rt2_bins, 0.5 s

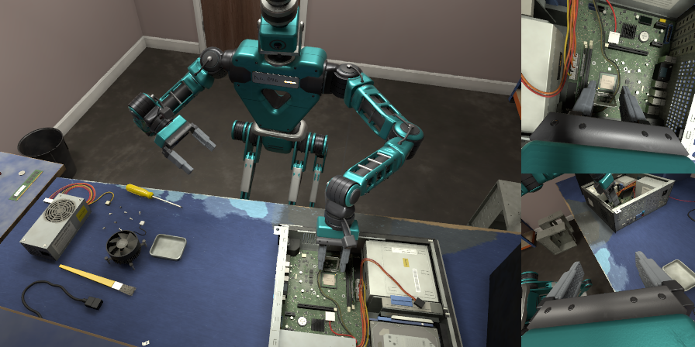R 452 -132 181, 24 83 -51, 96 -28 -1, 94. L 627 274 73, 37 5 -93, 14 -99 0, 44. Camera 1112 227 914, -65 -18 -74, -26 97 -1

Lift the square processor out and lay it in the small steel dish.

0 128 128 128 128 128 128 0 142 130 103 128 128 128 145
